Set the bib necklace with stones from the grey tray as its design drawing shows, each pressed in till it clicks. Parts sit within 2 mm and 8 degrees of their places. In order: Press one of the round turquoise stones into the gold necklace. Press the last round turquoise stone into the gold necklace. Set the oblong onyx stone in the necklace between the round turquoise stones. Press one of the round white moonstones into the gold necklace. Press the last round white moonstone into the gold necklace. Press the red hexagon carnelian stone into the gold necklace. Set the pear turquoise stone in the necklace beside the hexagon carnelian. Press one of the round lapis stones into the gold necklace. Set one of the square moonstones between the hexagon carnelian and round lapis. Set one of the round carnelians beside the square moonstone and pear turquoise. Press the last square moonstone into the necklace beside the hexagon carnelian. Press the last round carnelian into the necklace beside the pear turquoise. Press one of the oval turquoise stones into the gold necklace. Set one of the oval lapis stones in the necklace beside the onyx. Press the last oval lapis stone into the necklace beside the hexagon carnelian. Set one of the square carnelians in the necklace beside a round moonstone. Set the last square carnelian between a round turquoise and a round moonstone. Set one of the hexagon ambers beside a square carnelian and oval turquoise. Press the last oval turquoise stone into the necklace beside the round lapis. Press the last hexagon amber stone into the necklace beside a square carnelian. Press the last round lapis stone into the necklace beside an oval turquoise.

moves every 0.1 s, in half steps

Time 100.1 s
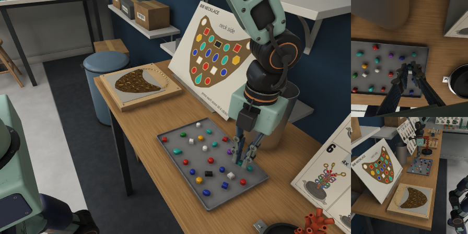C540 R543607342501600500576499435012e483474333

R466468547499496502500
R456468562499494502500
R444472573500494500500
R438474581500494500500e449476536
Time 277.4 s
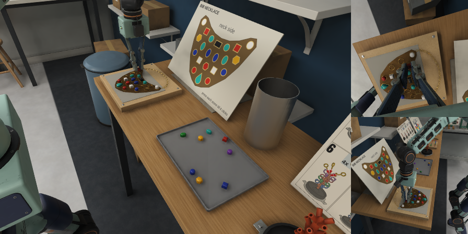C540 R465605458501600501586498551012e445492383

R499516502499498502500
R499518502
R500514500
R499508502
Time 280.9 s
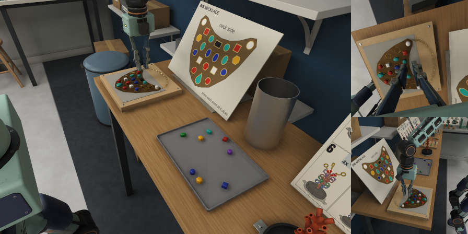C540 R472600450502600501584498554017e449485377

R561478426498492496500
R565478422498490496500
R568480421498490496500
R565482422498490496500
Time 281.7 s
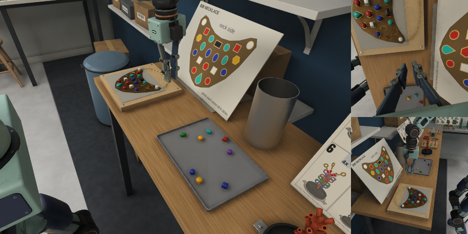C540 R500593415508600500575494566017e459469357

R567502420500490497500e522486461
R568508419498490496500e528490461
R567512423499490494500e528494463
R567514423499490494500
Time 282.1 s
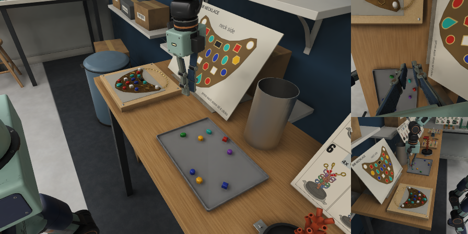C540 R514595398511599501569492572017e464466348

R565516422498490496500
R567520420500490497500
R564524423501490496500
R560528428499490494500
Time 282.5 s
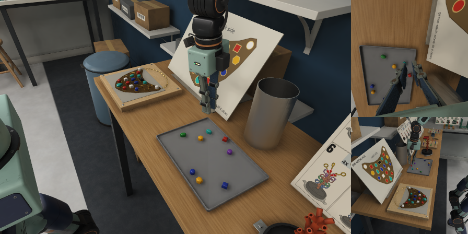C540 R529599381513599502563490577017e472467340

R554528438499490494500
R541532454500492497500
R528534466500494497500
R513528485500496497500
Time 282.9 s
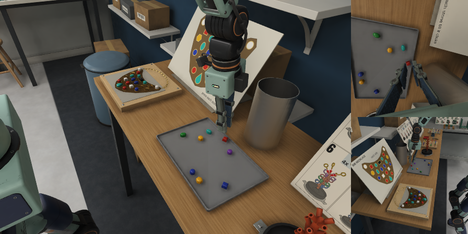C540 R538606370515599503558489581017e479471335

R504518495
R501510498
R500506500
hold
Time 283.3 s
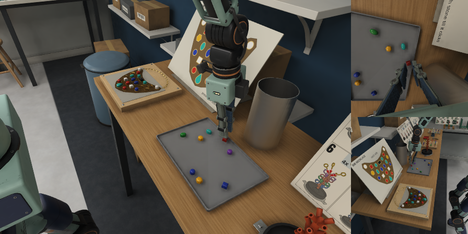C540 R538609369516599503557489581017e480473335

hold
hold
R501512498500498500500
R501524498
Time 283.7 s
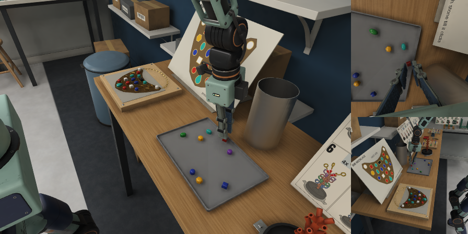C540 R538611369516599503556489582017e481473336

R501524498
R501514498
R501508498
R500506500
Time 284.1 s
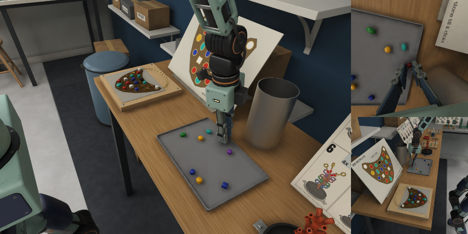C540 R539614369516599503556489582017e482475336

R498502499
R495500493
R493500486
R488500483
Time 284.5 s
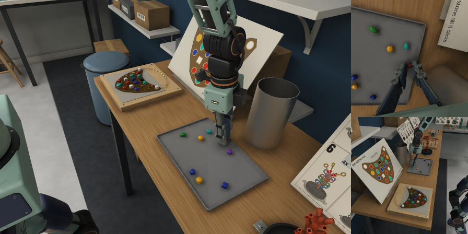C540 R538614367516599503556488582017e482475336

R485500480
R484502479
R487502481
R487502478
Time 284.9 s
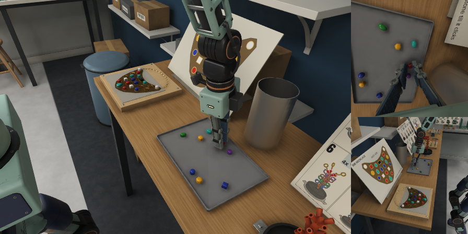C540 R534614363516599503556488582017e481473334

R485502477
R487500481
R490502487
R495502491
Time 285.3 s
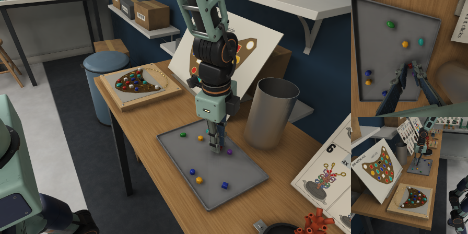C540 R532614359516599503556488582017e480471332

R497502495
hold
R500498503
R502494504
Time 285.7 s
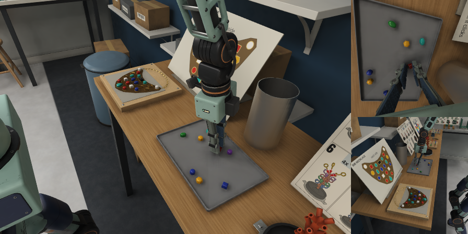C540 R532614359516599503556489582017e480471332

R503494505
hold
hold
hold
R497492500
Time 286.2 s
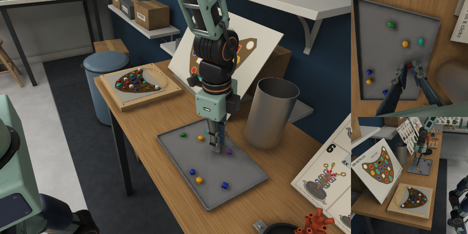C540 R532613359516599503556489582017e480470332

R497486500500498500500
R498486499499496504500
R503488500497492510500
R508490499497490516500
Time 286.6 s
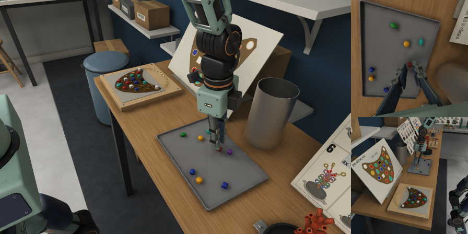C540 R532610359512599502554492584017e480470329

R513492500497488516500
R508498499497488513500
R504504501498490512500
R500506500
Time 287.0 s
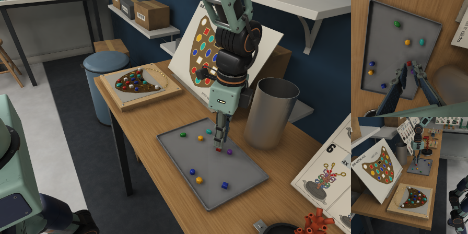C540 R533610359502600501547499588017e485474325

R500504500499498502500
R499502502
hold
hold
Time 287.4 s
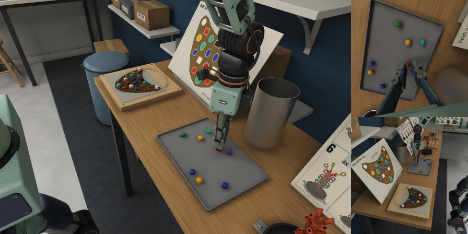C540 R534610359501600500547500588017e486474326

hold
R501508498500504500500
R500514497500506500500
R498516499
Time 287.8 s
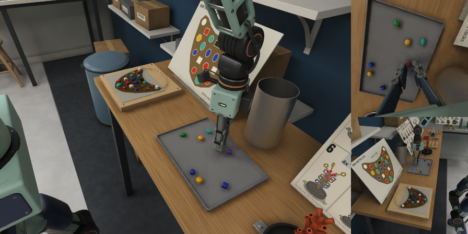C540 R533612359501600500549500587017e486475326

R500514500500502500500
R502512501
R502508501
R500504500
